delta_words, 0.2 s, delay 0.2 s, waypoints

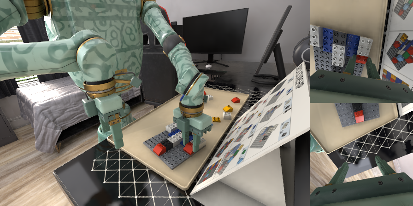R -133 235 328, -1 100 0, 60 1 -80, 80. L 93 337 388, 1 100 0, 59 -1 -80, 30. Base. Camera 372, -3 42 91, 100 7 0

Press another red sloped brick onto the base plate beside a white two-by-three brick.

R right 2 down 1 near 2 cw 1 L tipaway 0 open 7 B500500500
